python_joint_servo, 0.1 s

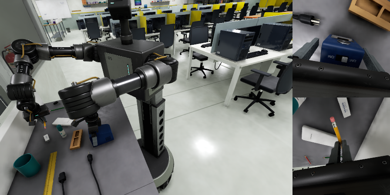R joints 107 22 -131 95 -77 10 -98, 522 -334 108, -10 -37 -92, 96 -27 0, 6. L joints 95 -7 -113 115 -67 -15 5, 381 -23 54, 16 -8 -98, -43 -90 0, 110. Torso joints 787. Base. Camera 571 580 673, -61 -55 -57, -64 77 -6
right.servo_j([1.862, 0.386, -2.293, 1.655, -1.344, 0.176, -1.711])
right.gripper.move(0.006)
left.servo_j([1.659, -0.128, -1.976, 2.006, -1.169, -0.267, 0.087])
left.gripper.move(0.110)
torso.move(0.787)
base.move(0.000, 0.000, 0.000)

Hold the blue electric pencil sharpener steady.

right.servo_j([1.890, 0.388, -2.286, 1.662, -1.366, 0.201, -1.717])
right.gripper.move(0.000)
